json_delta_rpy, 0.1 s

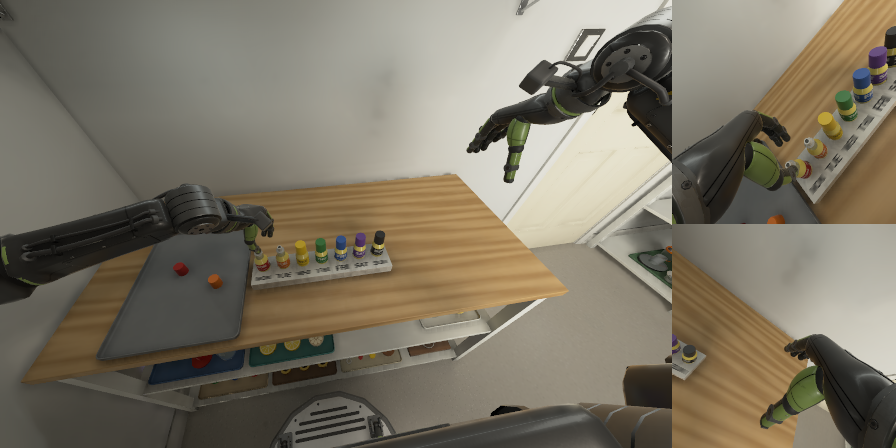R 468 -392 1120, 0 0 -100, 100 0 0, 96, tips 15 -12 123, 21 106 124, 4 106 125, -13 107 122, -28 104 102. L 492 115 928, 0 -2 -100, -94 34 -1, 38, tips 15 -20 124, 23 -73 125, 6 -73 125, -10 -41 64, -21 -39 58. Base. Camera 102 -13 1359, 69 -11 -71, -15 -99 0

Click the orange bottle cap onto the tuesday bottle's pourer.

{"left": {"position": {"x": -2.3, "y": 23.0, "z": -3.3}, "ring": {"ring_x": 0.0, "ring_y": -0.2, "ring_z": 1.4}, "little": {"little_x": 0.0, "little_y": 0.1, "little_z": 1.3}}}
